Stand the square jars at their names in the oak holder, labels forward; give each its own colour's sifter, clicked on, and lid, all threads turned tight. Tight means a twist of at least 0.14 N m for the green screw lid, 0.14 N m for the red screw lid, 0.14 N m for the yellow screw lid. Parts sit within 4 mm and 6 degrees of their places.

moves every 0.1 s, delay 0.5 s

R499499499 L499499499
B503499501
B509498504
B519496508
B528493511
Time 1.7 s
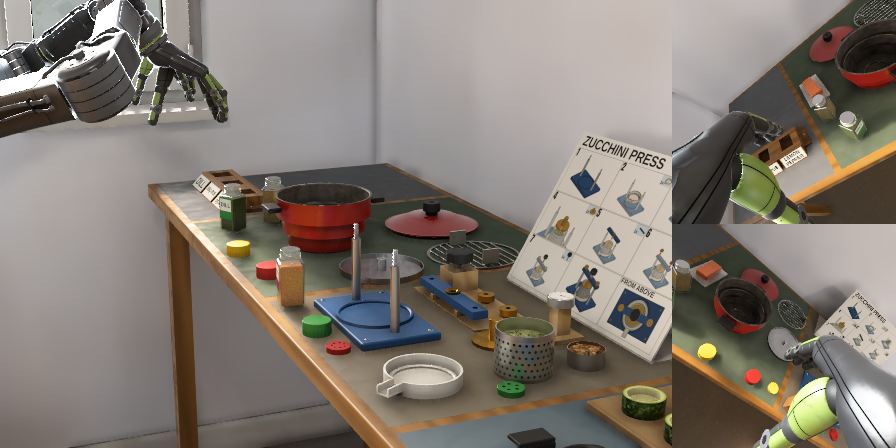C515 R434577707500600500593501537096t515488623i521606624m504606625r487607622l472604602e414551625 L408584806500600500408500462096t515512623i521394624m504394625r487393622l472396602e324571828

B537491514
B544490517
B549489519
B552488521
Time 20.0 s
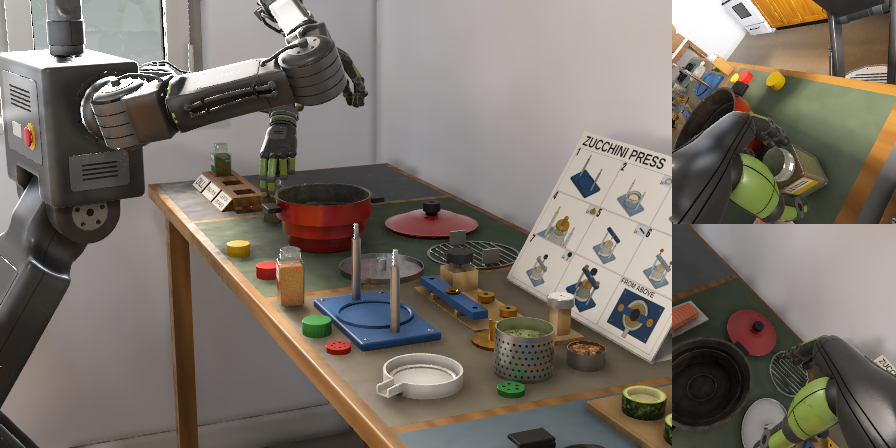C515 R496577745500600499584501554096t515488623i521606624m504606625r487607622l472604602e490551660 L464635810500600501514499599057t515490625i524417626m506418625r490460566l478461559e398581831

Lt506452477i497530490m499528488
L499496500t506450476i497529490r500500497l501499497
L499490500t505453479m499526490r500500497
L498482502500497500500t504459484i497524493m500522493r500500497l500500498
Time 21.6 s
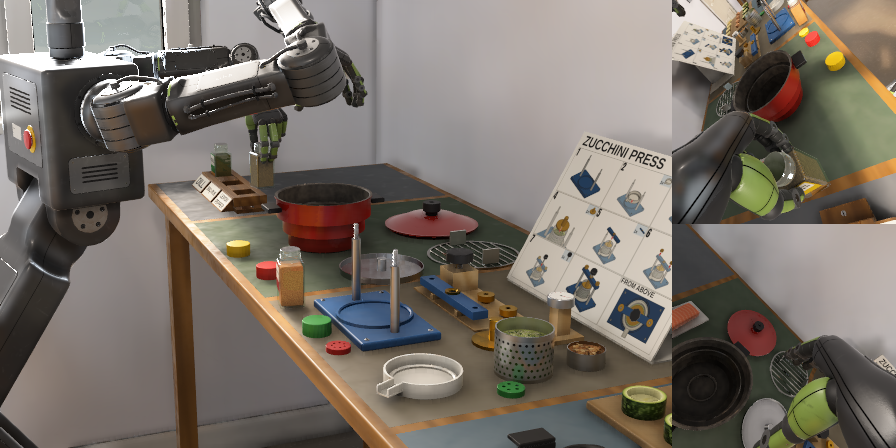C515 R495577745500600499584501554096t515488623i521606624m504606625r487607622l472604602e490551660 L457618824500600501443499582040t515482624i524428626m506428626r490459557l478459552e372573843

L486509524500459500500t502478495
L490507520500466499500i498512497
L493505514500476499500t502479496m500510497
L496502507500486500500t502480496i498511498
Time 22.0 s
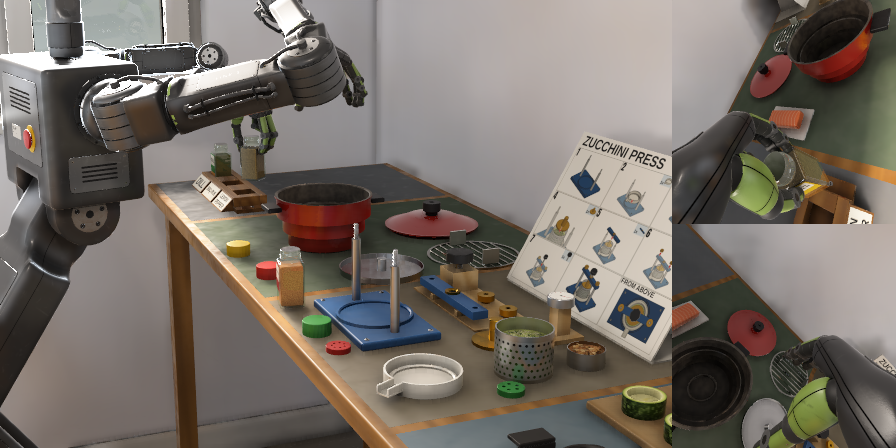C515 R495577745499600499584501554096t515488623i521606624m504606625r487607622l472604602e490551660 L451617835500600500406500533039t515481624i524428626m507428626r490458557l478458551e354570845

L498500502i499511498
L499499499
hold
Lt502481496m499509497
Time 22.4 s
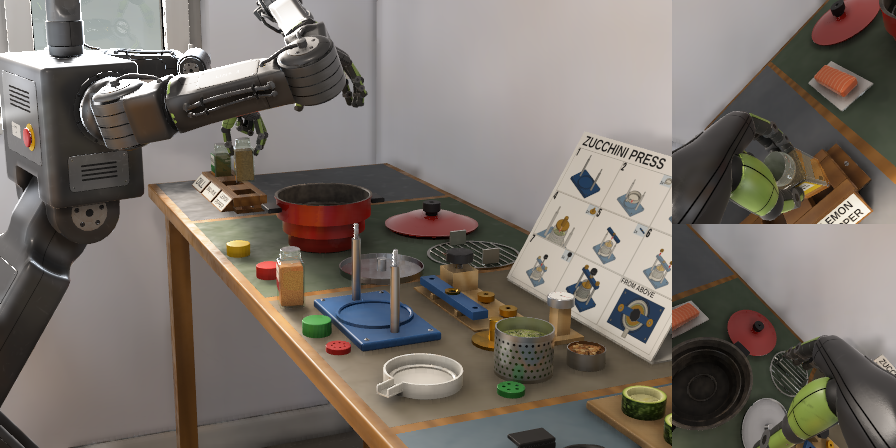C515 R495577745500600499584501554096t515488623i521606624m504606625r487607622l472604602e490551660 L446620846500600500403500476039t515482624i524428626m506428626r489457556l478458551e346570844

hold
Lt502482497i499510498
L500498498t502481497
Lt502480496
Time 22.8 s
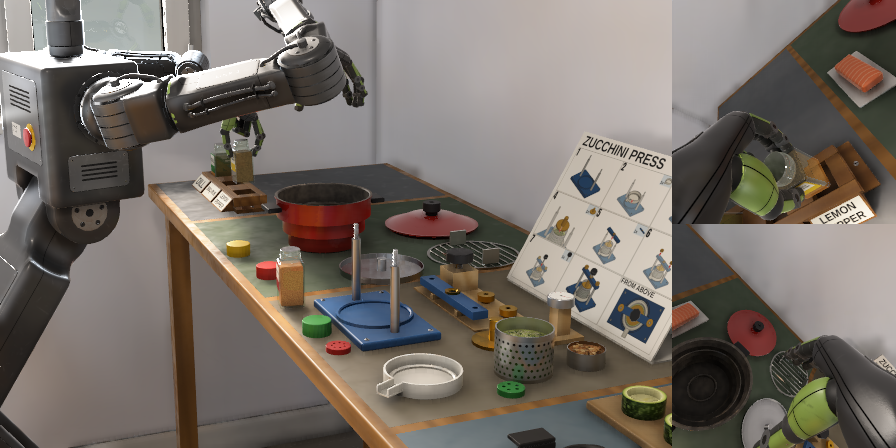C515 R495577745500600499584501554096t515488623i521606624m504606625r487607622l472604602e490551660 L445622848500600500406500465039t515482624i524428626m507428626r489457556l478458551e345570844

Lt502478495i499511497
Lt502480496
hold
L499499498t502477495m500510497
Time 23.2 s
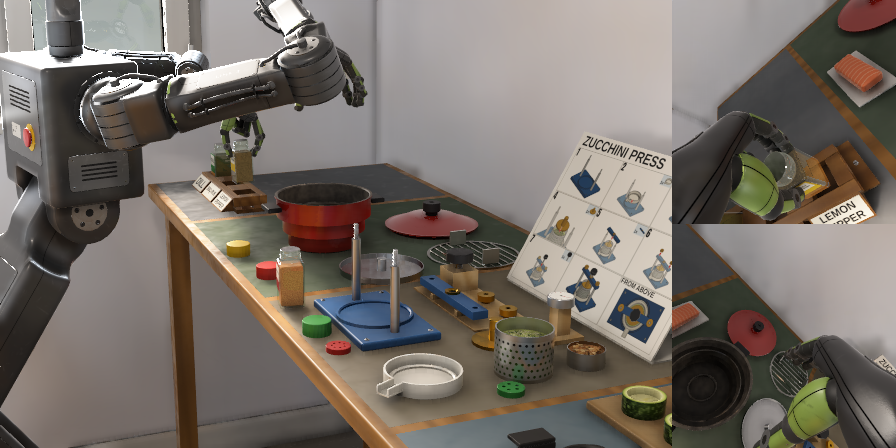C515 R495577745500600499584501554096t515488623i521606624m504606625r487607622l472604602e490551660 L444622848500600500406500465039t515482624i524428626m506428626r489457556l478458551e345570844

L500502498501499501500t502475494i498512497m500511497
L501506498501499502500
L502511498501499503500t502476494
L502514498
L501516498t502477495
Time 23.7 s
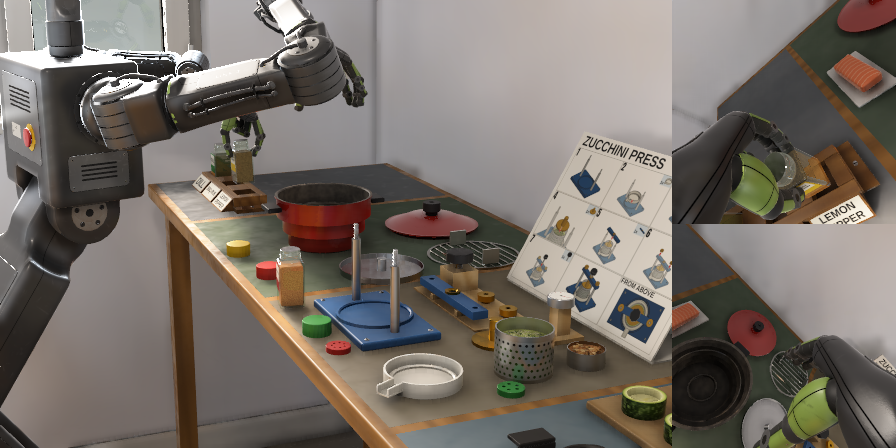C515 R495577745500600499584501554096t515488623i521606624m504606625r487607622l472604602e490551660 L445622848500600500406500465039t515482625i524428625m506428626r489457556l478458551e345570844

L500515499
L499512499
L499508499
L499504499t502478496i499512498m499510497
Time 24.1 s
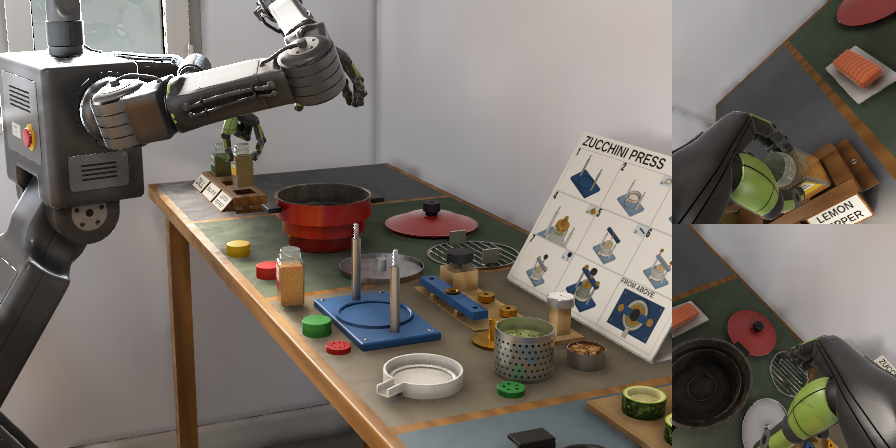C515 R495577745500600499584501554096t515488623i521606624m504606625r487607622l472604602e490551660 L445625847498600501407498464039t515482625i524428625m507428626r489457556l478458551e347571844

hold
Lt502479496
Lt502480496i499511498
Lt501485497i499508498m500507498
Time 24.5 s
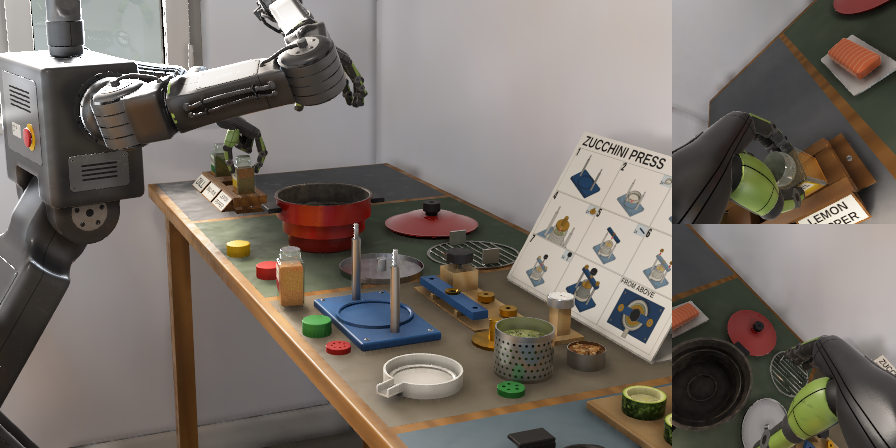C515 R495577745500600499584501554096t515488623i521606624m504606625r487607622l472604602e490551660 L445632847497600501407498464039t515482625i524428625m507428626r489457556l478458551e348573845

Lt500495499i500503499m500502499
L500498498t500501500i500499500m500499500
L500492498t500503500i500497500m500497500
L499483498t500505500i500495500m500495500e500491501
L499473497t500515499i500482499m500483499r500501502l501502502
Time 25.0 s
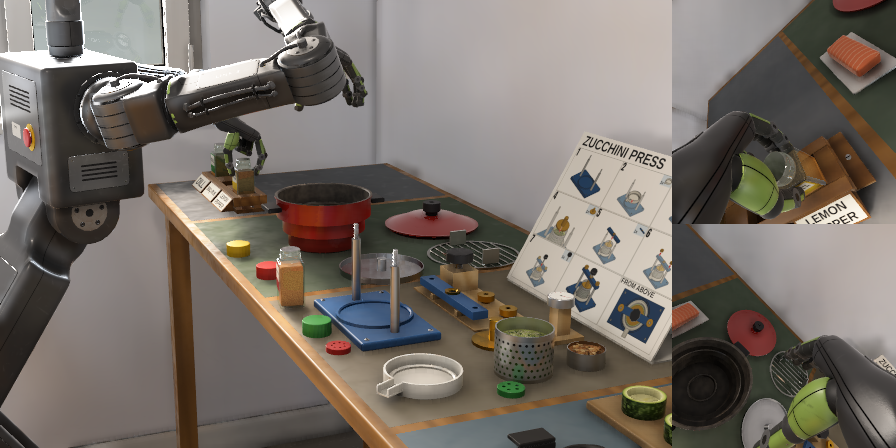C515 R495577745500600499584501554096t515488623i521606624m504606625r487607622l472604602e490551660 L445633847497600501407498464039t515482625i524428626m506428626r489457556l478458551e348573845

L499466493r500502506l501502505
L500464480500498500500t500509500i500488500r500501505l500501504
L501465467500496500500t500502500i500497500r500501503l500501503
L502468454500494499500r500500502l500500502
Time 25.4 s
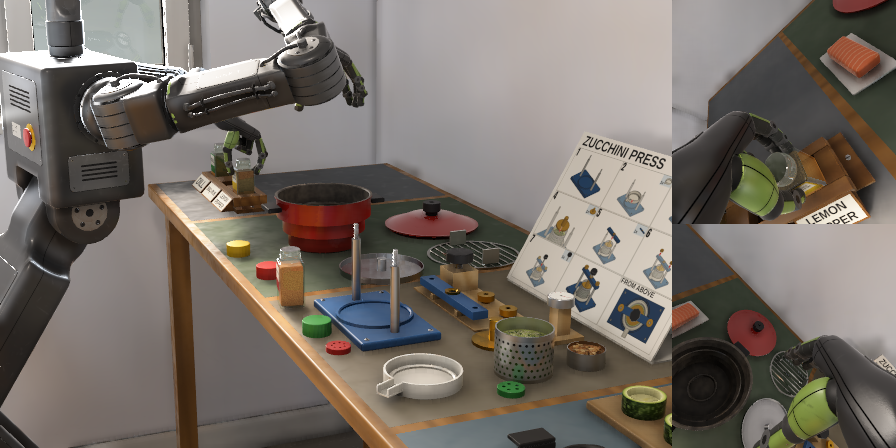C515 R495577745500600499584501554096t515488623i521606624m504606625r487607622l472604602e490551660 L445631847497600501407497464044t515484625i524426626m506426626r489457556l478458551e348573845

L503472446500493499500
L502477441500493499500r500500502l501500502
L502482439499493499500r500500502e536484497
L502487440499493499500r500500502l501500502
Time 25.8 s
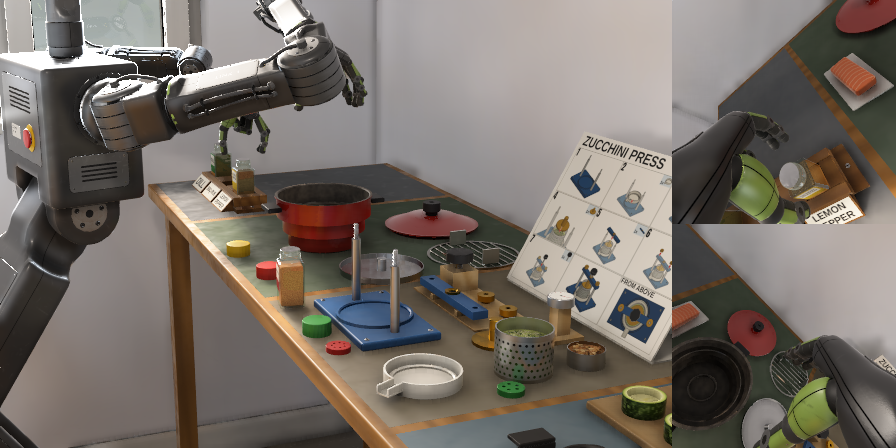C515 R495577745500600499584501554096t515488623i521606624m504606625r487607622l472604602e490551660 L445617842497600501408498462074t515498624i524409625m506410625r490459561l478460555e348568845

L502492445500494499500r500500502
L501497458500495500500l500500502
L501498472499497500500l500500501
L500499487r500501501
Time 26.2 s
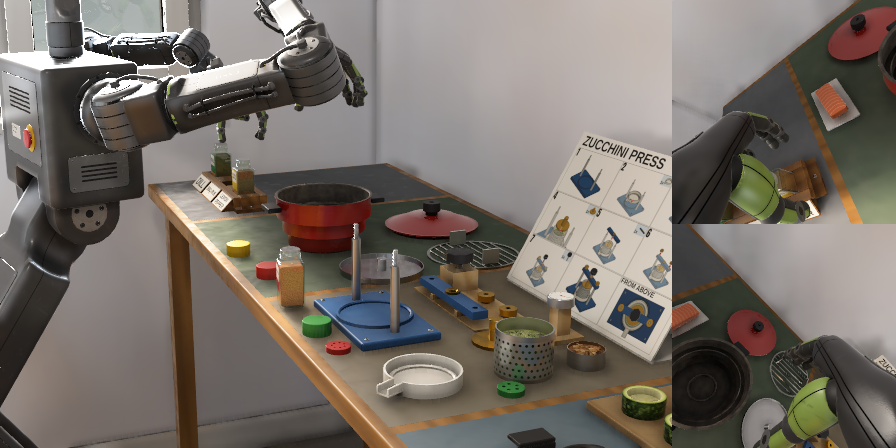C515 R495577745500600499584501554096t515488623i521606624m504606625r487607622l472604602e490551660 L447607819499600501412500453073t515497624i524409625m506409625r490459563l478461557e356564845

L498499496
L498500500500500500500
hold
hold
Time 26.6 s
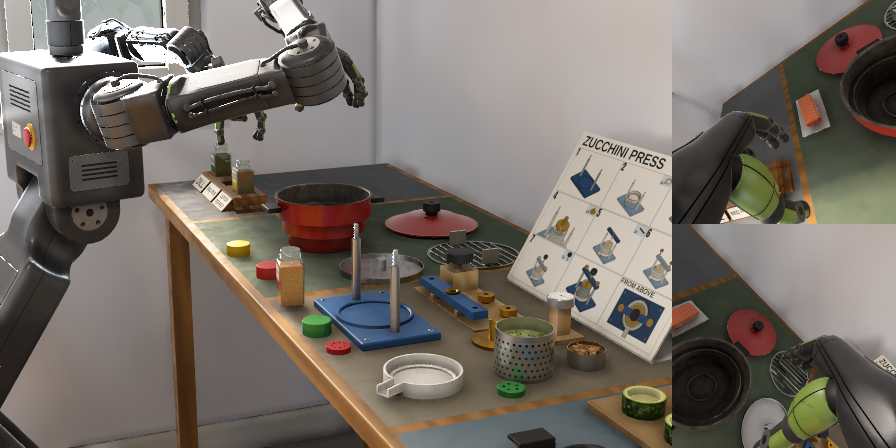C515 R496577745499600499584501554096t515488623i521606624m504606625r487607622l472604602e490551660 L448604798500600501416500446073t515497624i524409625m506409625r490459565l479461559e374558842

hold
hold
hold
hold
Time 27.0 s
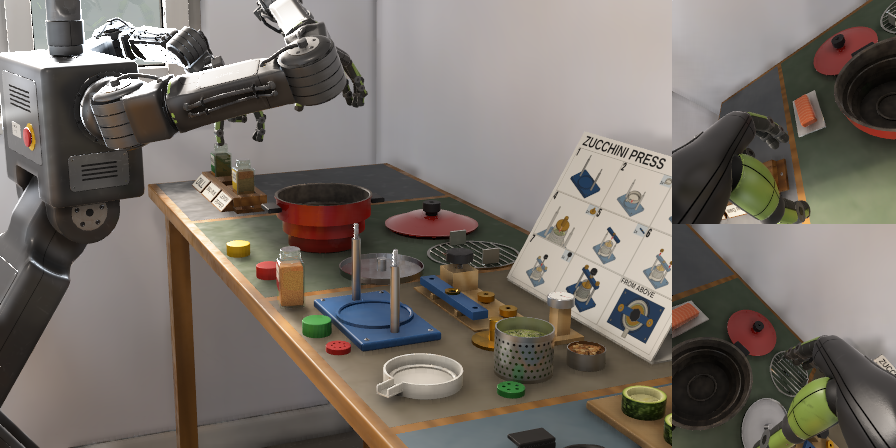C515 R495577745500600499584501554096t515488623i521606624m504606625r487607622l472604602e490551660 L448604796500600500416500445073t515497624i524409625m506409625r490460566l478461560e377558841

L499499500
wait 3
B499494495
B496485487
B493474477
B490464468
B487454461
B485447455
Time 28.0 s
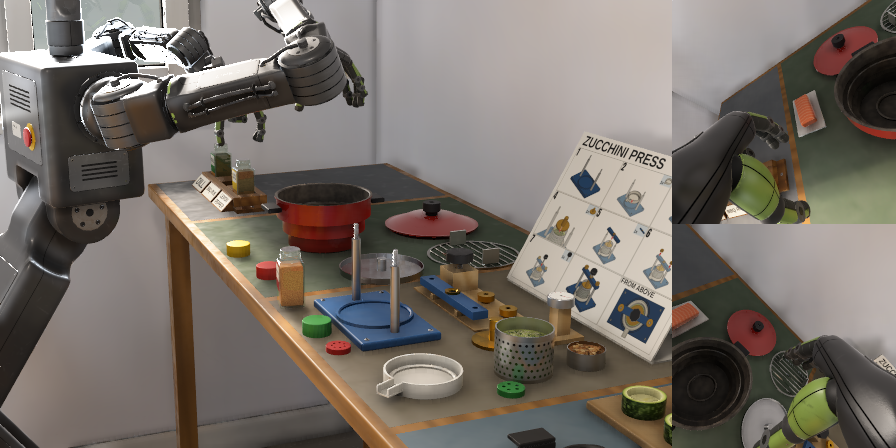C515 R496577745500600499584501554096t515488623i521606624m504606625r487607622l472604602e490551660 L448604797500600500416500445073t515497624i524409625m506409625r490460566l478461560e377558841

B484443451
B483441448
B482441447
B482442448
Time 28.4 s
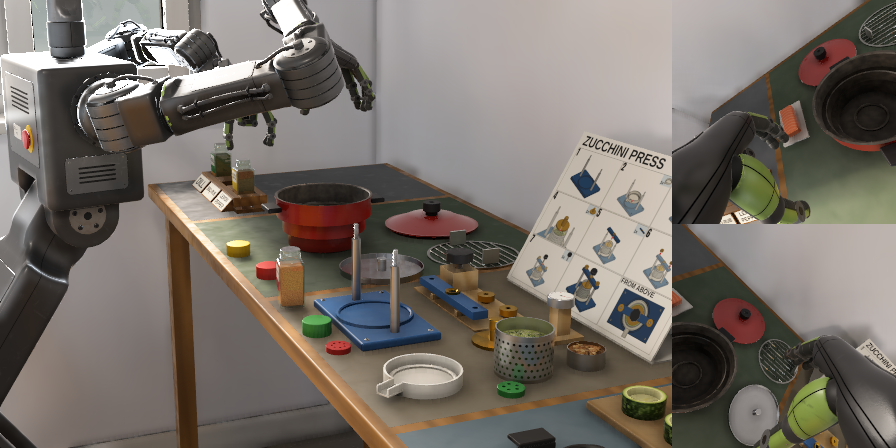C515 R500577729500600499588501548096t515488623i521606624m504606625r487607622l472604602e490551643 L456604783500600500413500450073t515497624i524409625m506409625r490460566l478461560e388558831

B483445451
B485450456
B488457463
B491465470
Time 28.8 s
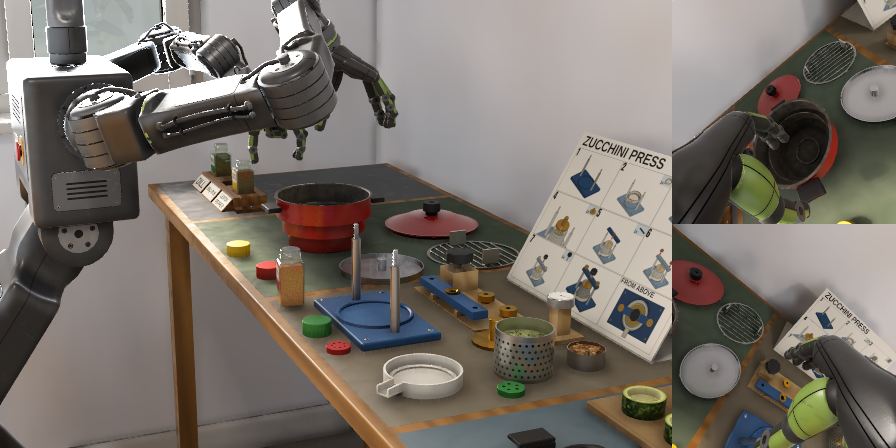C515 R508577686499600500594501535096t515488623i521606624m504606625r487607622l472604602e485551604 L472604746500600500407500463073t515497624i524409625m506409625r490460566l478461560e411558804

B494475479
B496487488
hold
hold
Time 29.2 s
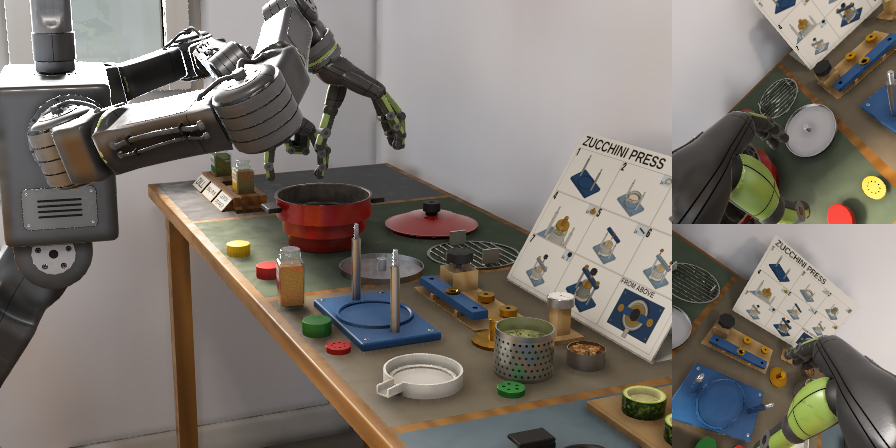C515 R508577642499600500598501521096t515488623i521606624m504606625r487607622l472604602e474551565 L481604707500600501403500477073t515497624i524409625m506409625r490460566l478461560e430558774

hold
hold
hold
hold
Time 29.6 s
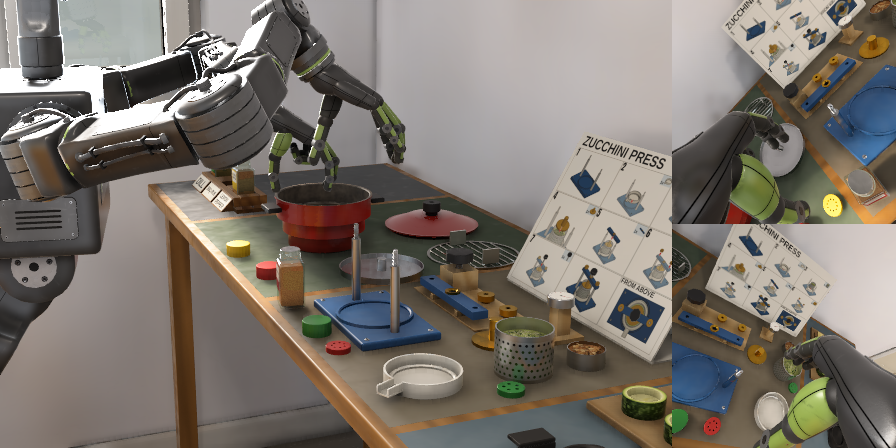C515 R507577622499600500599501514096t515488623i521606624m504606625r487607622l472604602e467551548 L484604688500600501401500484073t515497624i524409625m506409625r490460566l478461560e437558759

hold
hold
hold
L498503496
